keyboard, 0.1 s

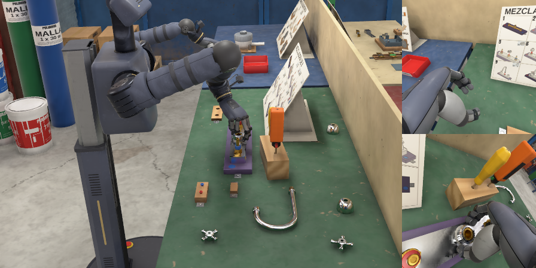R 96 773 1585, 0 100 0, 62 0 -79, 49, tips 15 15 124, 23 79 126, 6 79 126, -10 41 63, -21 39 58. L 52 665 2103, 25 87 -43, -86 0 -51, 38, tips 15 -21 124, 23 -74 125, 6 -73 126, -10 -41 66, -21 -39 60. Base. Camera 838, -2 43 90, 100 6 0

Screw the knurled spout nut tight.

R> r1 q11 x1
